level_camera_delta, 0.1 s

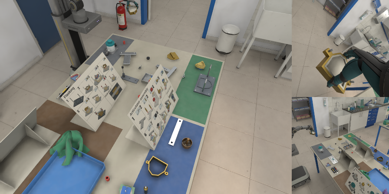R -139 831 1755, 0 100 0, 89 0 46, 81, tips 13 -1 106, 17 95 100, 3 95 103. Base. Camera 1032, -1 77 64, 100 1 0

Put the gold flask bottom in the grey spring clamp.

R500499501500500500488t500527500i496487503m505482502 B500513481
